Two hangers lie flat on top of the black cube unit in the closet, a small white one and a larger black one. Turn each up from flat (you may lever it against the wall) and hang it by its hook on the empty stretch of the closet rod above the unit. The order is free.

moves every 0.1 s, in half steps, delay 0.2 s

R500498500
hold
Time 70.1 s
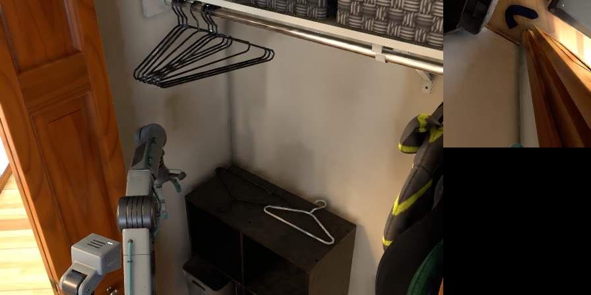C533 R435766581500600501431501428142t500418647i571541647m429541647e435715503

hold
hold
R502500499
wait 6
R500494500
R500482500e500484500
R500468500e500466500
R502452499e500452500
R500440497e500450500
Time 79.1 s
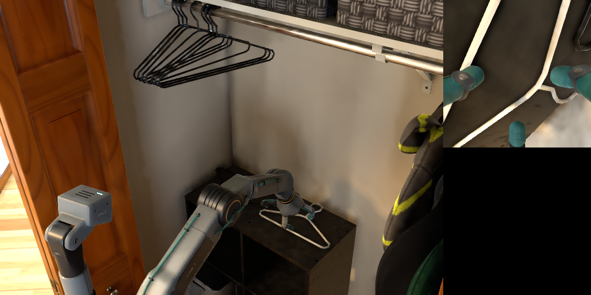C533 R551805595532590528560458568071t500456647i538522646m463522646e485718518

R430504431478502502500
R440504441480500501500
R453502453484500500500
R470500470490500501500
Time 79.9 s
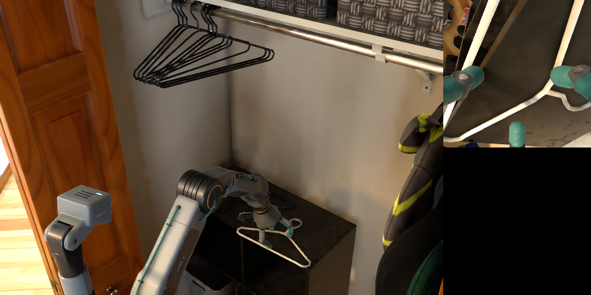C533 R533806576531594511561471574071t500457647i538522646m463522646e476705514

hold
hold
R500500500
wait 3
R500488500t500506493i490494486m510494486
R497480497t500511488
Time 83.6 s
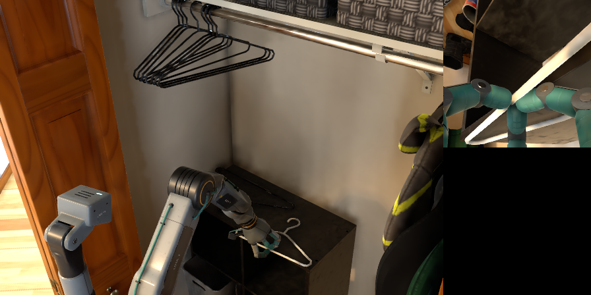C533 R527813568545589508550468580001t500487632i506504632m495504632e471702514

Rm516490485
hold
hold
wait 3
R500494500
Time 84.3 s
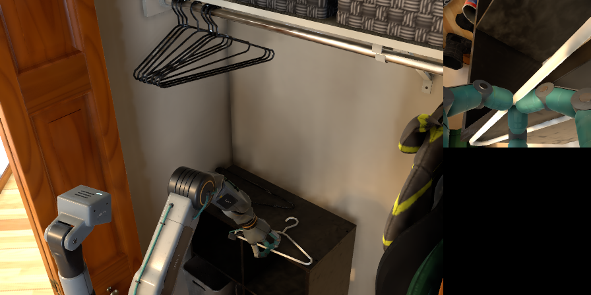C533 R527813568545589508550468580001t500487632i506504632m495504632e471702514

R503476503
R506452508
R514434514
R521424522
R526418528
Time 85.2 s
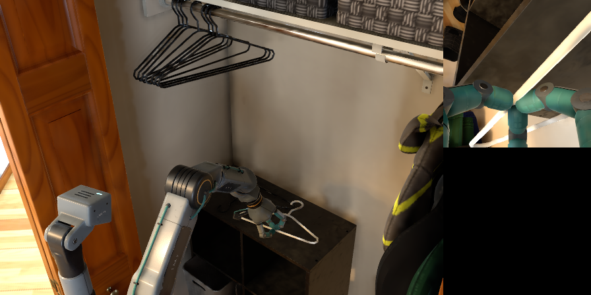C533 R534790575545589508551468580001t500487632i506504632m495504632e470698510

R505474506
hold
hold
hold
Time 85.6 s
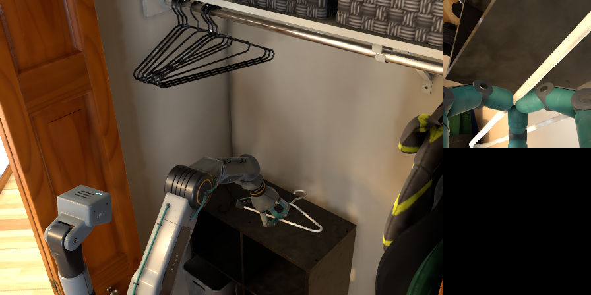C533 R535786576545589508551468580001t500487632i506504632m495504632e470698509

hold
R497462500506496501500
R496428498514494504500
R493406498523490509500
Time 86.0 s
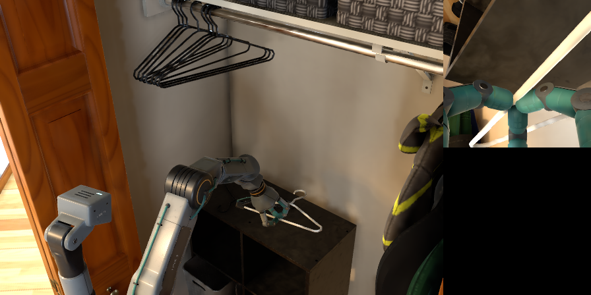C533 R535784576545589509550467580001t500487632i506504632m495504632e469697509

R490410498531486513500
R492418499536482515500
R490426501538482515500
R490430501538482515500
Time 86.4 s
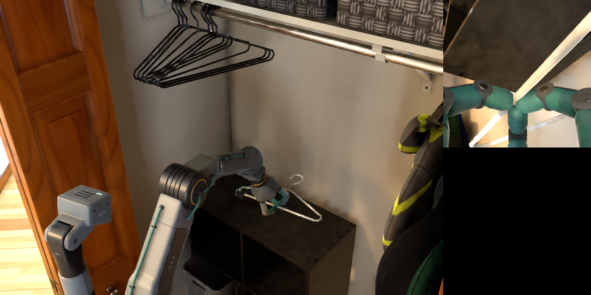C533 R533768576537589527546457577001t500487632i506504632m495504632e467689498

R487432500540484514500
R486432502541484515500
R484432503540482516500
R485432504540482516500
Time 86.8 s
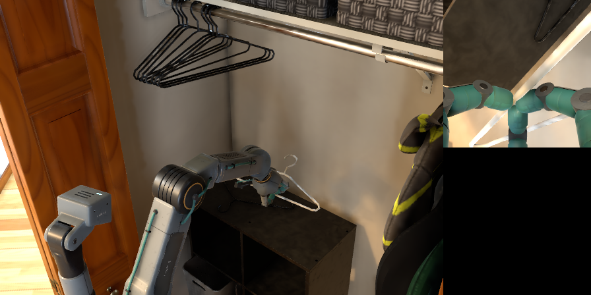C533 R531756577525582551543443570001t500487632i506504632m495504632e466683488

R485434504538482515500
R484434506540482514500
R484434506540482514500
R482434507541482515500
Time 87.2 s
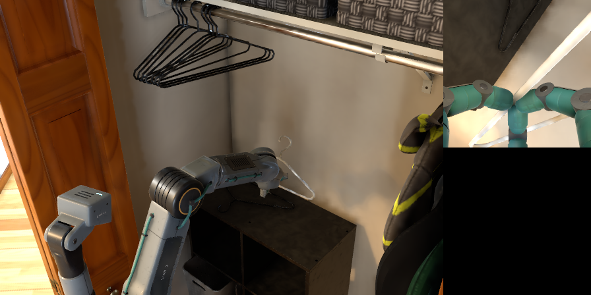C533 R527743579510567574542430558001t500487632i506504632m495504632e466681481

R482434507540482516500
R482436507540482516500
R482436507540482514500
R481436508540482514500
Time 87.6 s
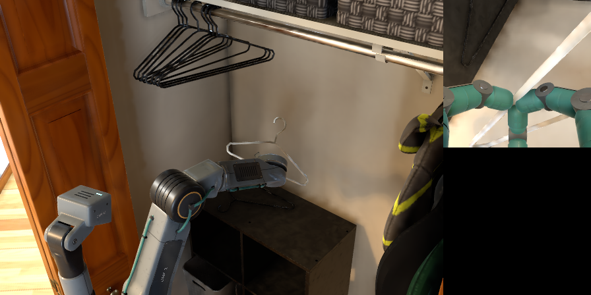C533 R524732580497550587544423546001t500487632i506504632m495504632e467680478

R481436508540482514500
R481438508540482516500
R482438510540482516500
R482438510540482516500
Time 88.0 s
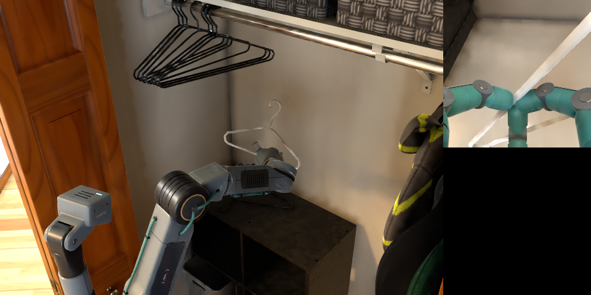C533 R520718582482524595547417529001t500487632i506504632m495504632e470681477

R482436510540482514500
R481432511540482514500
R479426512538484515500
R473410515531486513500
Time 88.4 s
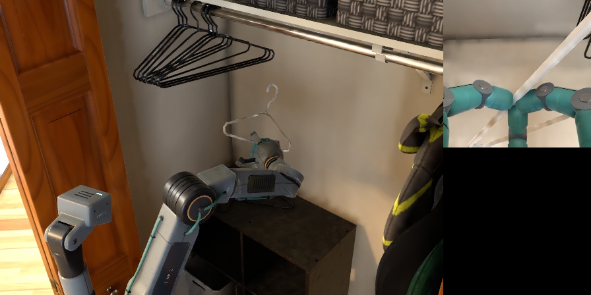C533 R517706584470498596552416514001t500487632i506504632m495504632e474684480

R468392518523490509500
R467380520515494506500
R467376520
R468376518
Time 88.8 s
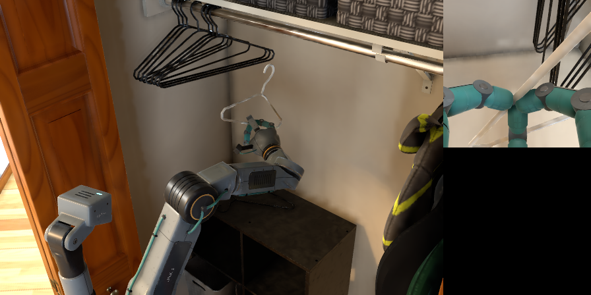C533 R512689586466484593556418507001t500487632i506504632m495504632e473684481

R470376517
R474388516500500500500
R480402514
R489438509
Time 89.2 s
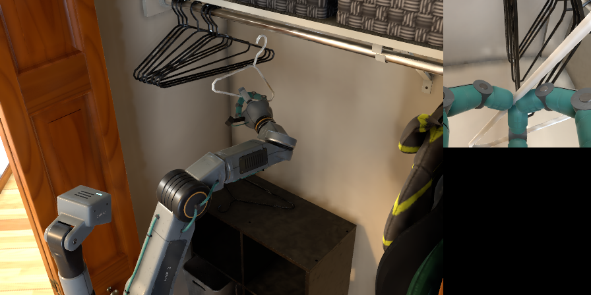C533 R507667590465483592556418507001t500487632i506504632m495504632e469682481

R494470505
hold
hold
hold
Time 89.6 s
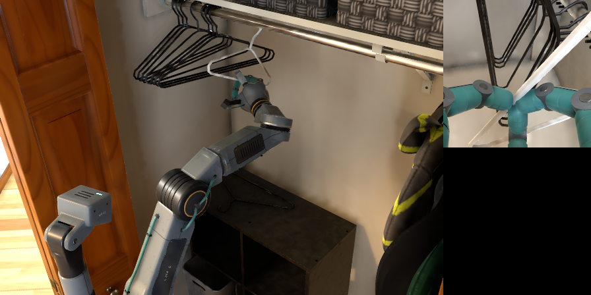C533 R506659591465483592557418506001t500487632i506504632m495504632e469683482

R490474488489498509500
R477446475478496518500
R469424466472496523500
R467424467472498523500
R475440476482500515500
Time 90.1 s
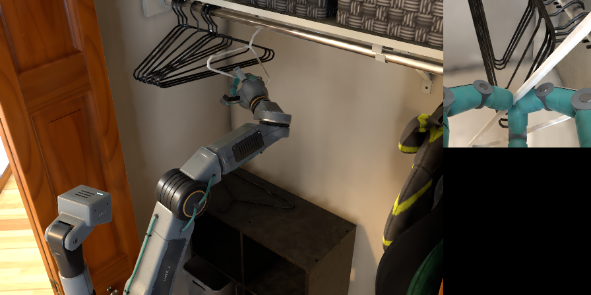C533 R503654588465488593562423514001t500487632i506504632m495504632e468681480

R480460483
R486478486
R486488486
R486494486
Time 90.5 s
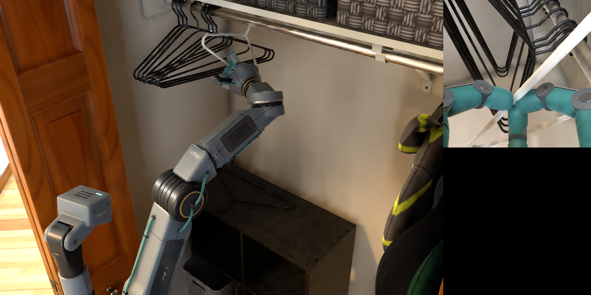C533 R499644584465495594568430522001t500487632i506504632m495504632e467681479

R486498486
R487502487
R487502487
R487502487
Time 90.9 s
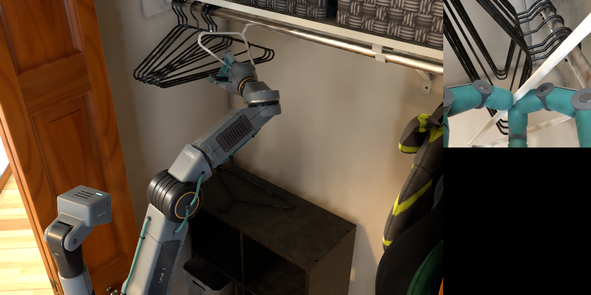C533 R497643582465495594568430522001t500487632i506504632m495504632e464679476

R487502487
R488508489503500497500
R493516495508500494500
R506526508516500484500
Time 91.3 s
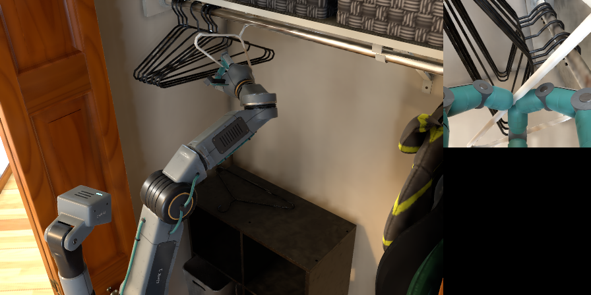C533 R495644579465494594568430521001t500487632i506504632m495504632e461677473

R517534520523500478500
R527538529527500473500
R530538533529500473500
R532536536531500472500
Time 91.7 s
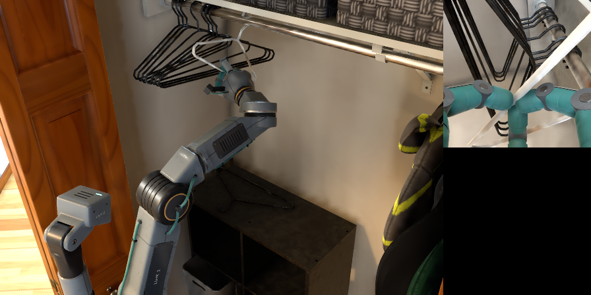C533 R496649581464488593561422513001t500487632i506504632m495504632e462678474

R534532537531500472500
R535526539530500470500
R536522540530500470500
R537518542531500472500
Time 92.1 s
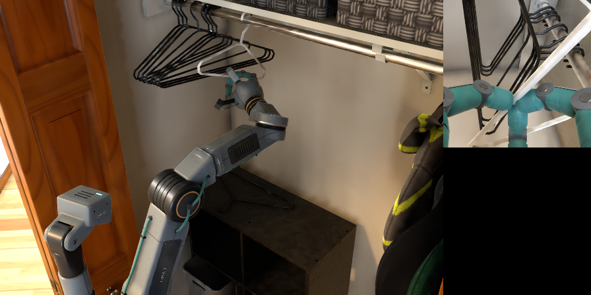C533 R502655587461478589546411498001t500487632i506504632m495504632e469682481

R536516540529500473500
R526510528522500482500
hold
hold
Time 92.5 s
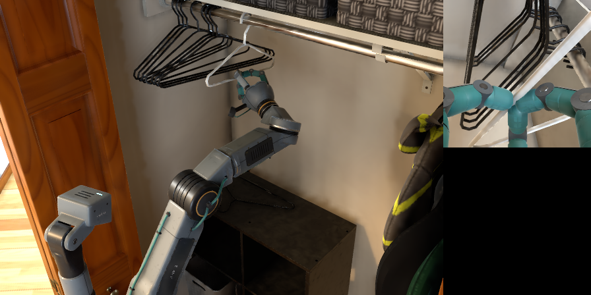C533 R509658595456468584529406480001t500487632i506504632m495504632e479691490

hold
hold
Rt500510494i487492489m512492489
Rt500503498i495497497m505497497
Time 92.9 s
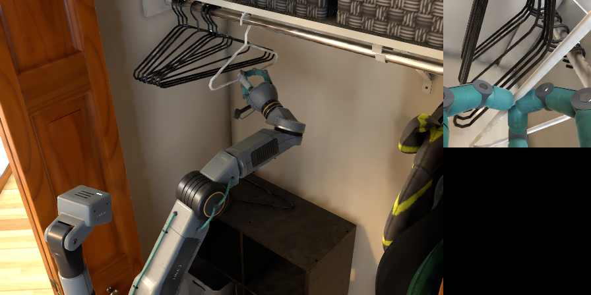C533 R510658595456467583528406478001t500487632i506504632m495504632e479691491

Rt500499500i501500500m499500500
Rt500497500i503501500m497501500
Rt500495500i504502499m496503500
Rt500483500i516509500m484509500
